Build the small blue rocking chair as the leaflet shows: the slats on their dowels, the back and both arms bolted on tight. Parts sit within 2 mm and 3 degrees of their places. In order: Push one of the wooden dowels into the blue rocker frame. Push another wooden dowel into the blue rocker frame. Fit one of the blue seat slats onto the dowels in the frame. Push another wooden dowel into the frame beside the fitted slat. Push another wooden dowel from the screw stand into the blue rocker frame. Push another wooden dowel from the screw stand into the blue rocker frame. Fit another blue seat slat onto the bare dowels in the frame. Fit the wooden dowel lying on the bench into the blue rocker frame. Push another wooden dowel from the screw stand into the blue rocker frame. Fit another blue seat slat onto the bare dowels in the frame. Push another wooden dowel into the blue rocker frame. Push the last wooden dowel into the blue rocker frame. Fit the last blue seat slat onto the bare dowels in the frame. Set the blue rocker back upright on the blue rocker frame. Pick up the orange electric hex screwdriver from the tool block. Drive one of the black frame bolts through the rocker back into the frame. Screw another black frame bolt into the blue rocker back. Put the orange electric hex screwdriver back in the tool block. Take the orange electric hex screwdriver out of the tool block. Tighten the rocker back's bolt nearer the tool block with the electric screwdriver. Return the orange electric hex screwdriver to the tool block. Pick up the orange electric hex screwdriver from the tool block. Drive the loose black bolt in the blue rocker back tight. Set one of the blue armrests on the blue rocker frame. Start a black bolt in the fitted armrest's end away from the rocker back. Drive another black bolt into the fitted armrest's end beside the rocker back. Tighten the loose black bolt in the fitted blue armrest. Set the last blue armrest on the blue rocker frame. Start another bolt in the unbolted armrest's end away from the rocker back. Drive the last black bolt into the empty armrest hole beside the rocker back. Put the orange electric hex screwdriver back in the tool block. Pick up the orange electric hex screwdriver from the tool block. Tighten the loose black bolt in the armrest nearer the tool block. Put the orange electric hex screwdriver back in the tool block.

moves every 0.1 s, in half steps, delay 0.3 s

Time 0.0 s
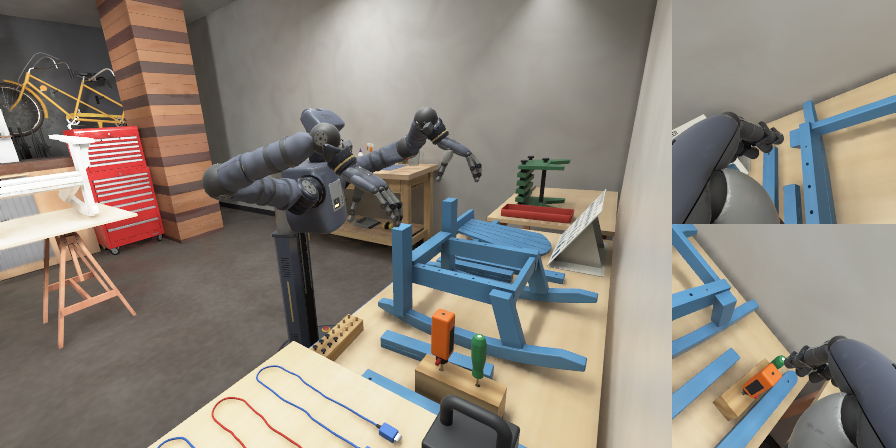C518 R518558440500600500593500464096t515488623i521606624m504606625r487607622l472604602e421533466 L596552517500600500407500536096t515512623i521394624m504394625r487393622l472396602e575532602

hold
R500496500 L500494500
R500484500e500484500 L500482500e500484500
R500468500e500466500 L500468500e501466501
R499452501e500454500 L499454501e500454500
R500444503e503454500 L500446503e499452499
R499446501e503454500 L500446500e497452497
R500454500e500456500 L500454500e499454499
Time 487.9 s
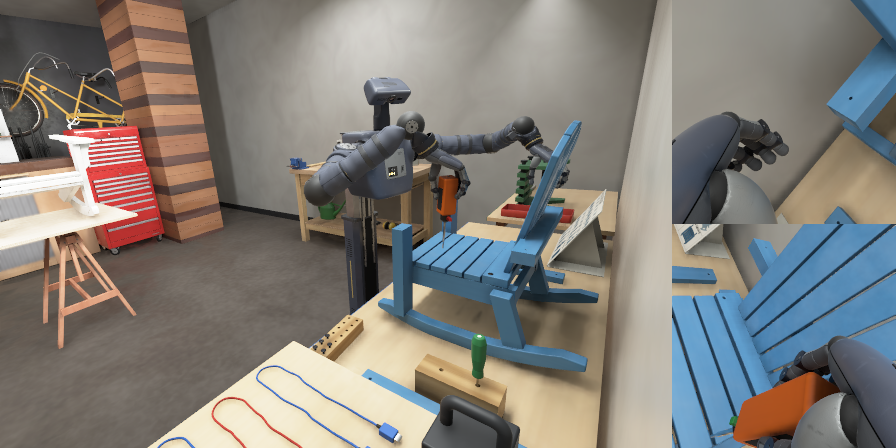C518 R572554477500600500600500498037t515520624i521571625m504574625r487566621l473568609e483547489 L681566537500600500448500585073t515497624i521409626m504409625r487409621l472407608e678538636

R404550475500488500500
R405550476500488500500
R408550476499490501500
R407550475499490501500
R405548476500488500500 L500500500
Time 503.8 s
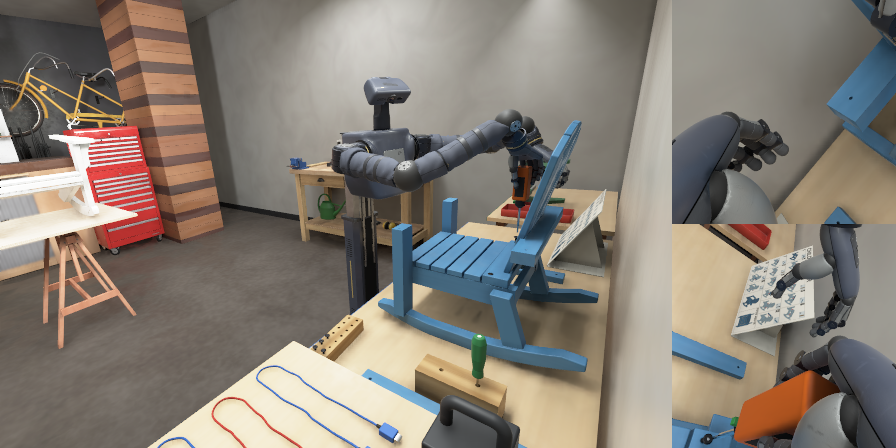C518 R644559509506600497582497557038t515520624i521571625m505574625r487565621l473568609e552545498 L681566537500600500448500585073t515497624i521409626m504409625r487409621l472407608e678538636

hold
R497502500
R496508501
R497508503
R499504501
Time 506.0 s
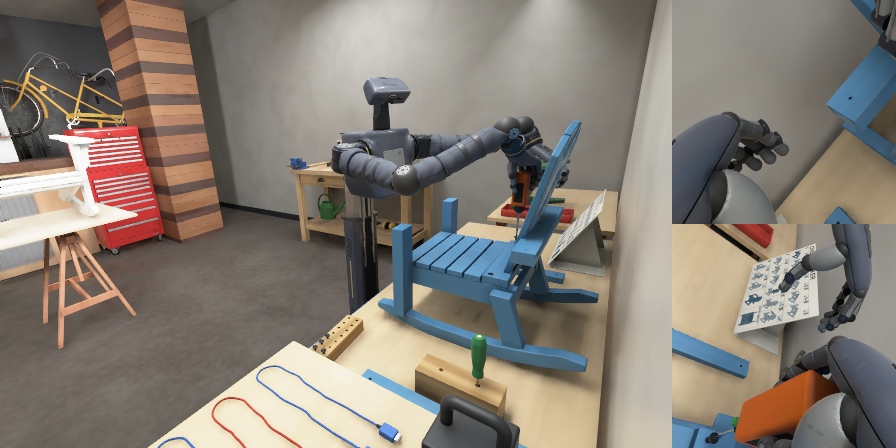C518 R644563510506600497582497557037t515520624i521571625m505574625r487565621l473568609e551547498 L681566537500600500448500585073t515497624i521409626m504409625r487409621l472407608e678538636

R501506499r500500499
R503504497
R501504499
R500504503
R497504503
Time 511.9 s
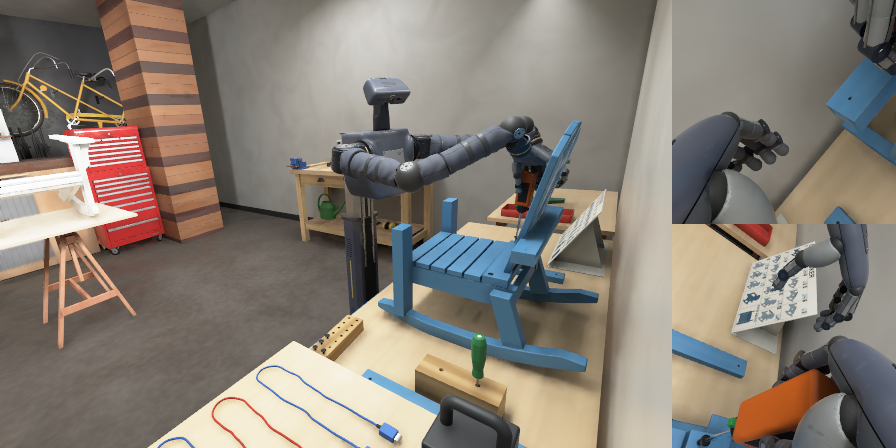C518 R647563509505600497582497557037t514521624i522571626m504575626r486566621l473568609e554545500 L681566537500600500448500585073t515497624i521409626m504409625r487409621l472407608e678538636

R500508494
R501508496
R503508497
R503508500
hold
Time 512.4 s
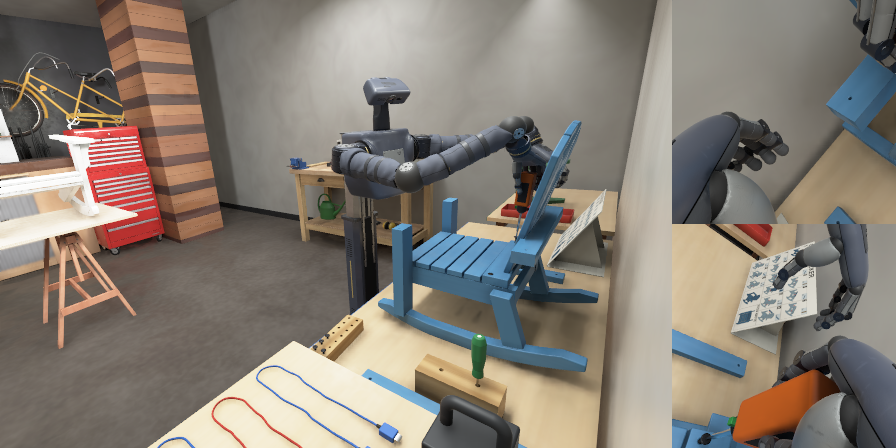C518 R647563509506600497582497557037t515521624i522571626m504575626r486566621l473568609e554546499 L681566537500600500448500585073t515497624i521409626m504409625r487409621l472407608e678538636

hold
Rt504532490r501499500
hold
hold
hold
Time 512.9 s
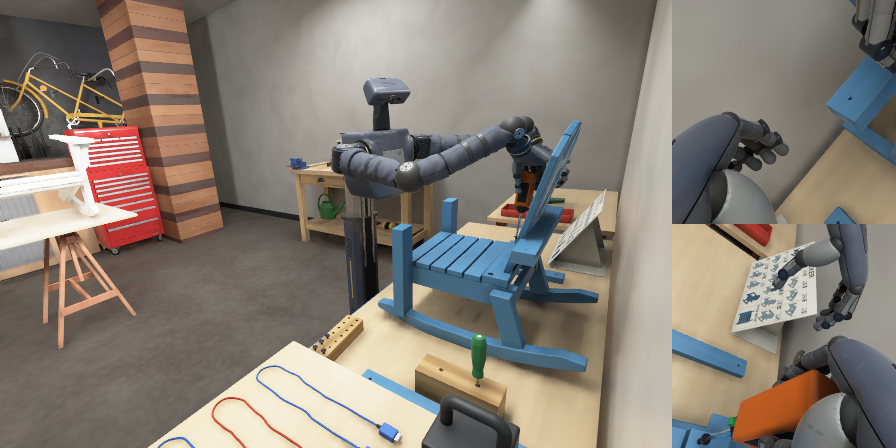C518 R647563509506600497582497557037t515521624i522571626m504575626r486566621l473568609e554545500 L681566537500600500448500585073t515497624i521409626m504409625r487409621l472407608e678538636

R500500500
R500490500
R501482499
R501476501
R500482503
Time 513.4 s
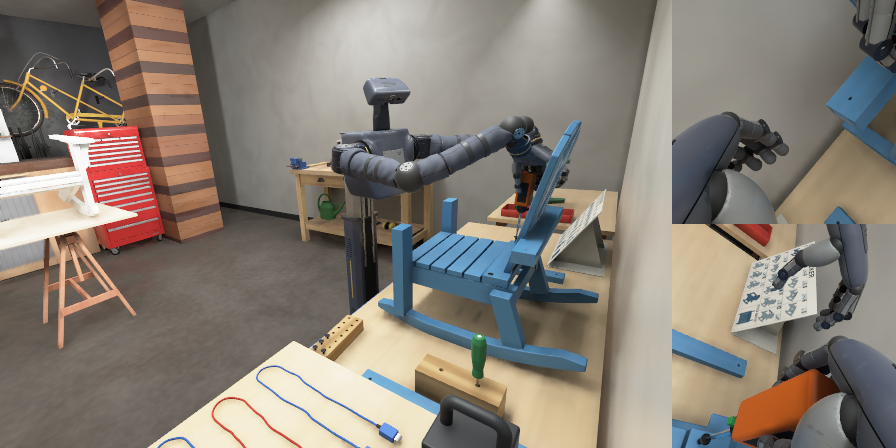C518 R647563509505600497582498557037t516521624i522572626m504575626r486566621l473568609e554545500 L681566537500600500448500585073t515497624i521409626m504409625r487409621l472407608e678538636

hold
Rt501531490r500499500
hold
R496498499
R484502501499500496500
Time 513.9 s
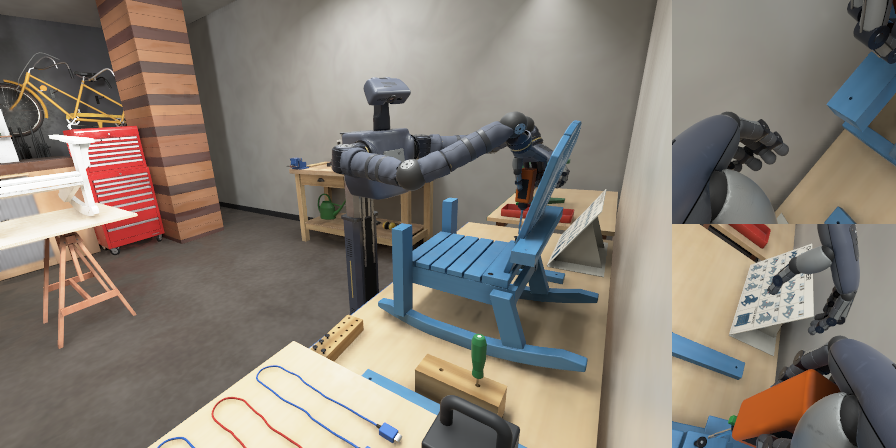C518 R647560509506600497582497557037t517521624i522572626m504575626r487565621l473568609e555544500 L681566537500600500448500585073t515497624i521409626m504409625r487409621l472407608e678538636

R473506504499500493500
R477506503t500530491i498483496
hold
R500500500
hold
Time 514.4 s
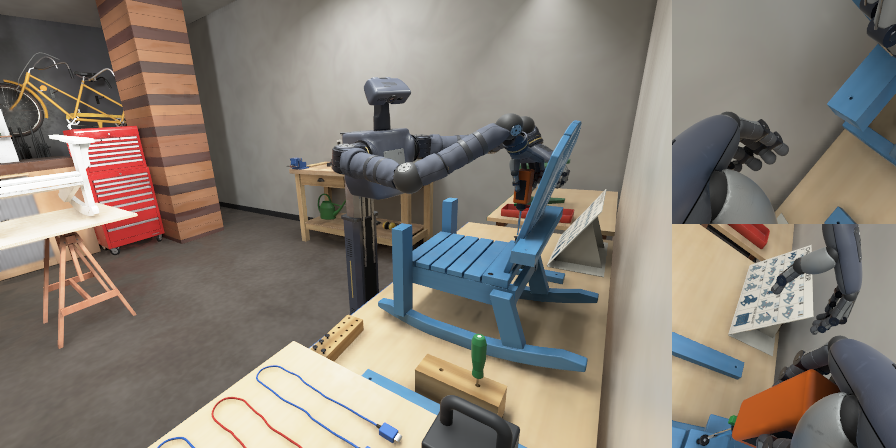C518 R644561509509600496582495557037t517521624i522572626m504574626r486565621l473568609e550547497 L681566537500600500448500585073t515497624i521409626m504409625r487409621l472407608e678538636

hold
Rt500529492i500484496m500486495r501499500
R497498500499500499500
hold
R497500503t499528492i499485496
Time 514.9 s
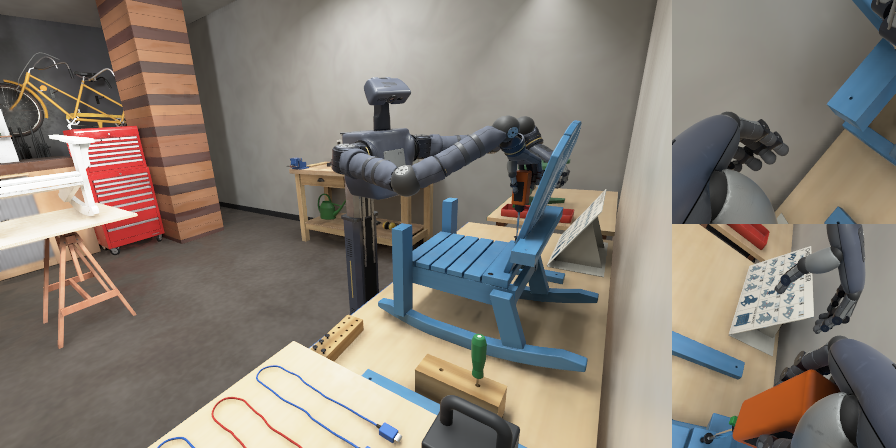C518 R644562509509600497582495557037t516521624i521572626m504574626r486565621l473568609e550547497 L681566537500600500448500585073t515497624i521409626m504409625r487409621l472407608e678538636

R499502504
R499504501
R500506500
R500510500
R500512500
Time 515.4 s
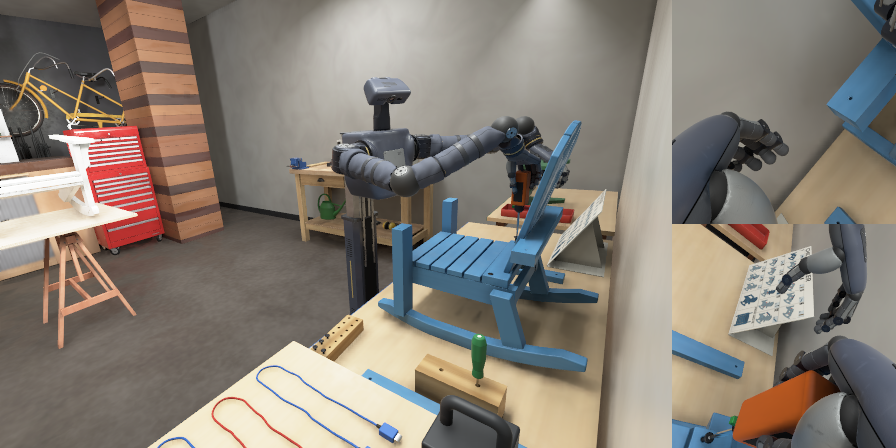C518 R644562509509599496582495557037t516521624i521571626m504574625r487565621l473568609e549548497 L681566537500600500448500585073t515497624i521409626m504409625r487409621l472407608e678538636

hold
R500512497t500530491i500485496
hold
hold
hold
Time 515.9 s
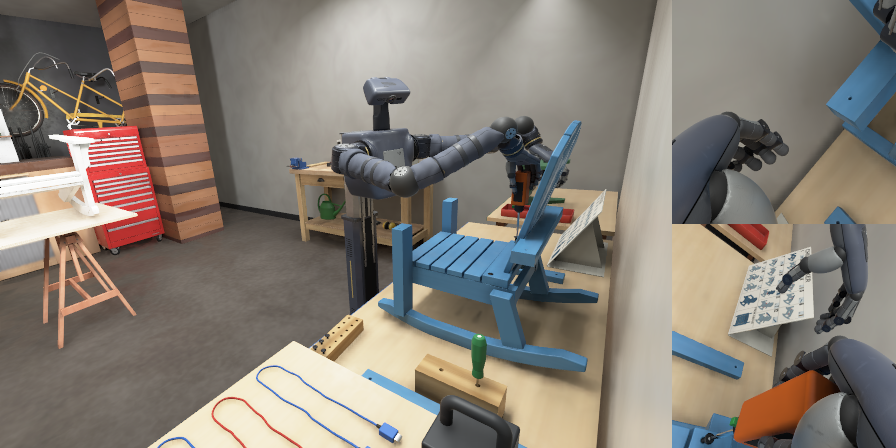C518 R643562510510599496582494557037t514521624i521571626m504574625r487565621l473568609e549548497 L681566538500600500448500585073t515497624i521409626m504409625r487409621l472407608e678538636

R503510497t502531491i499485496
hold
R503510500
R501510501
R499510501
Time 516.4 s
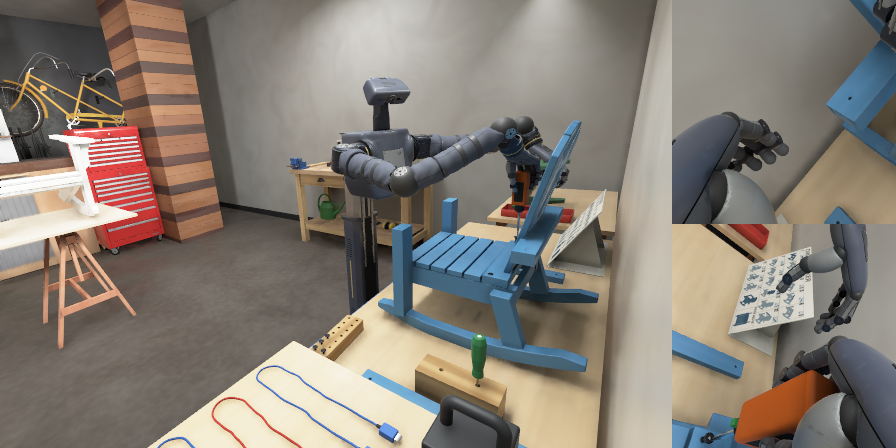C518 R644562509510599496582494557037t513521624i522571626m504575625r487566621l473568609e549548497 L681566537500600500448500585073t515497624i521409626m504409625r487409621l472407608e678538636

R497510500t503531490
R496510499
R497510497
R499510496t504532490i499484496m500485495
R500510494
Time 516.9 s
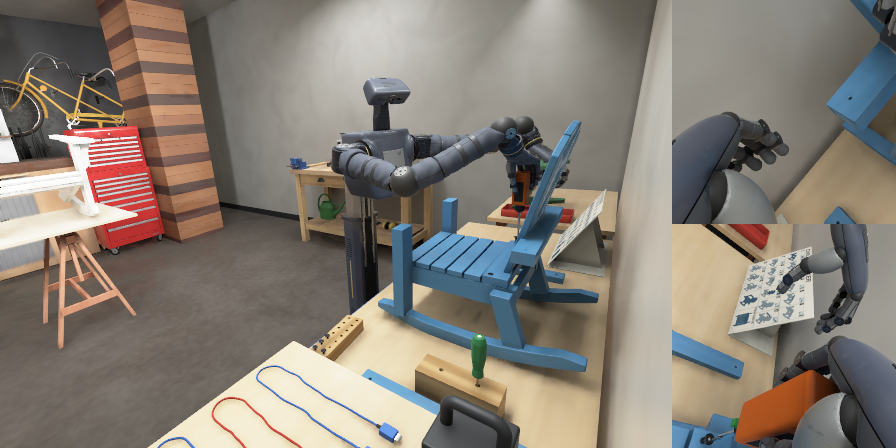C518 R643562510510599496582494557037t514521624i522571626m504574625r487566621l473568609e549548497 L681566537500600500448500585073t515497624i521409626m504409625r487409621l472407608e678538636

R503510494
hold
R503510500
R501510501
hold
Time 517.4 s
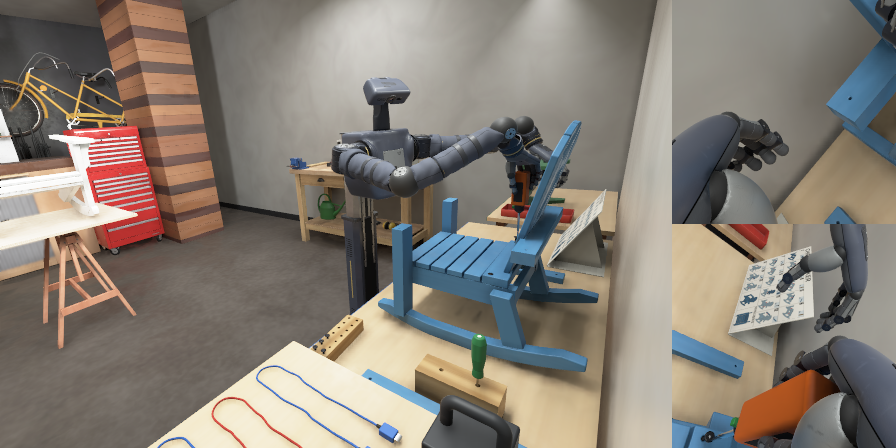C518 R643562509510599496582494557037t515521624i521571626m504574625r487565621l473568609e549548497 L681566537500600500448500585073t515497624i521409626m504409625r487409621l472407608e678538636

R500510500
hold
hold
hold
R500508500
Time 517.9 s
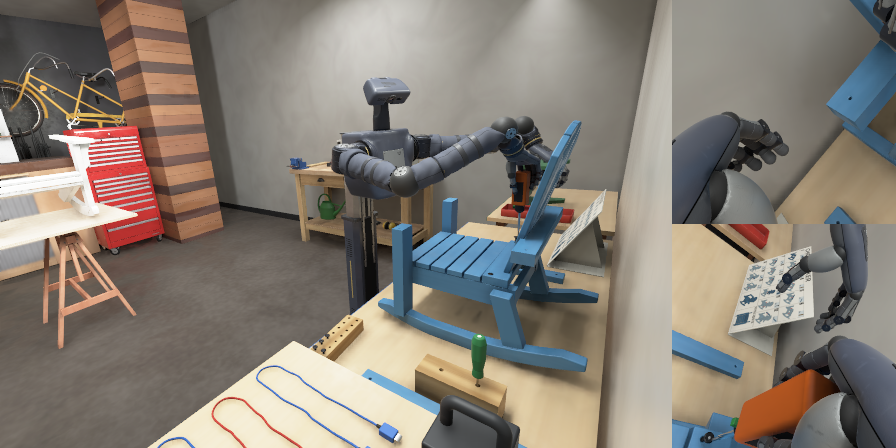C518 R643562509510599496582494557037t515521624i521571626m504574625r487565621l473568609e549548497 L681566537500600500448500585073t515497624i521409626m504409625r487409621l472407608e678538636

R500500500
R500492497
R501484499
R500478500
R497482503
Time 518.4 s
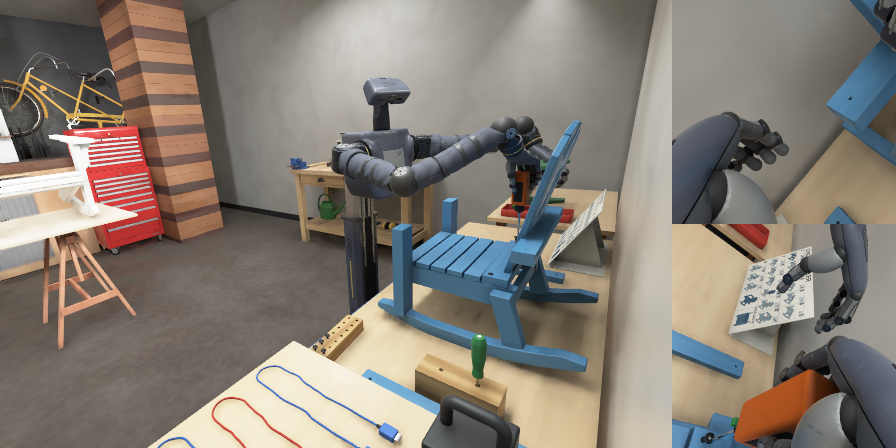C518 R643562509509599496582495557037t516521624i521571626m504574625r487565621l473568609e550548497 L681566537500600500448500585073t515497624i521409626m504409625r487409621l472407608e678538636

hold
hold
hold
R503506500500500503500
R501510501500500506500t501532490
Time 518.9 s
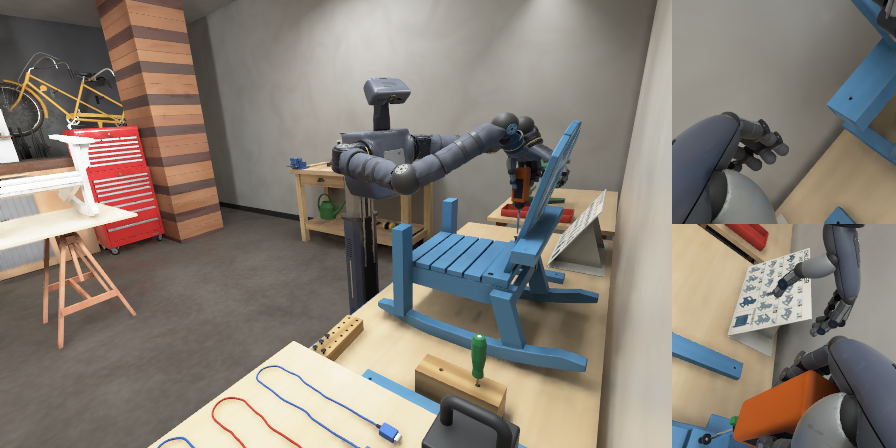C518 R643559509509599496582495557037t516521624i521571626m504574625r487565621l473568609e550546497 L681566537500600500448500585073t515497624i521409626m504409625r487409621l472407608e678538636

R501510501
R500504500
R499502501
R499498501
hold
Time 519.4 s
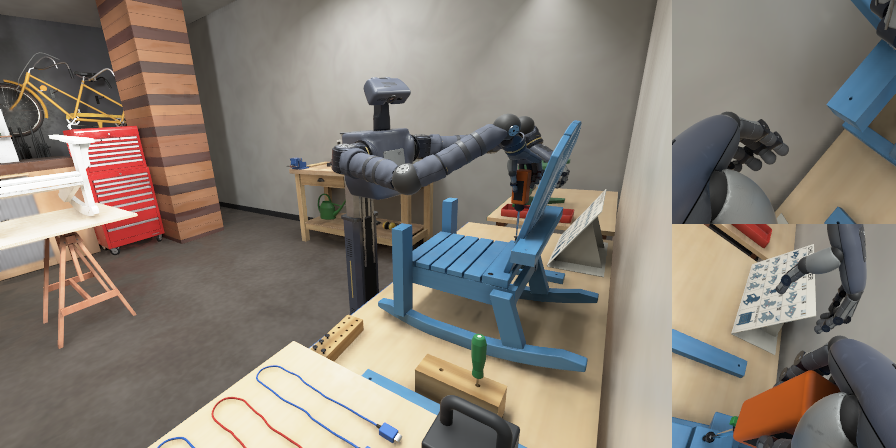C518 R644562509507600496582497557037t516520624i521571626m504574625r487565621l473568609e551547498 L681566537500600500448500585073t515497624i521409626m504409625r487409621l472407608e678538636

Rt500531490
hold
hold
R499498501
R499500504
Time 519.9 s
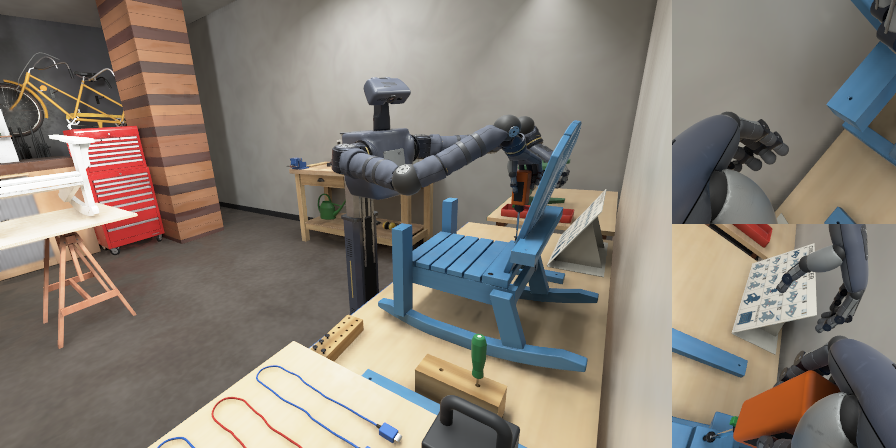C518 R644562509507600496582497557037t515520624i521571626m504574625r487565621l473568609e551547498 L681566537500600500448500585073t515497624i521409626m504409625r487409621l472407608e678538636

R500502503
R501504501
R500506500
R499508501
R499508501
hold
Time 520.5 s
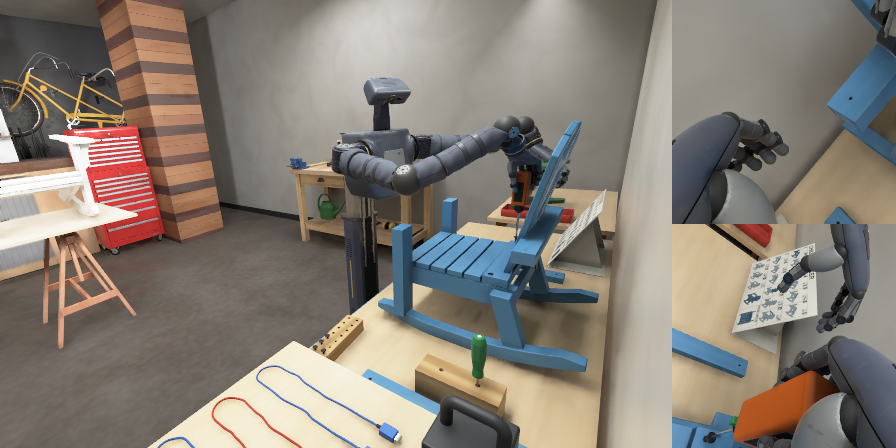C518 R644563510507600496582497557037t515521624i521571626m504574625r487565621l473568609e551547498 L681566537500600500448500585073t515497624i521409626m504409625r487409621l472407608e678538636

hold
hold
hold
R500506497
hold
